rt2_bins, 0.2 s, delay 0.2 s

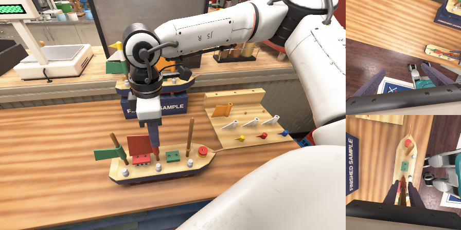R 389 -137 203, -1 0 -100, -91 41 1, 33. L 433 270 516, 0 0 -100, 0 -100 0, 128. Base. Head -32 44. Camera 139 -44 547, 61 -38 -69, -53 -85 0

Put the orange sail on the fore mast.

0 128 128 156 128 128 128 189 128 128 128 128 128 128 0 128 128 128 128 128
